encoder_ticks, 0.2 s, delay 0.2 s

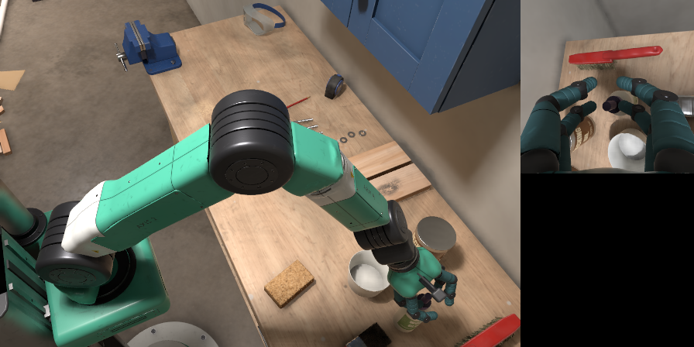R joints 23 43 100 -85 15 -127, 632 -308 188, 42 -45 -79, -91 -17 -39, 24, tips 18 -20 146, 18 20 146, -18 23 146, -18 -23 146. Torso joints 936. Camera 204 -412 988, 25 53 -81, 91 -42 1
2305,2540,3182,1084,2218,605,24,18,-20,146,18,20,146,-18,23,146,-18,-23,146,936

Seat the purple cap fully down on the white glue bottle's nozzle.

2285,2531,3167,1162,2268,461,15,18,-15,146,18,16,146,-18,18,146,-18,-19,146,936
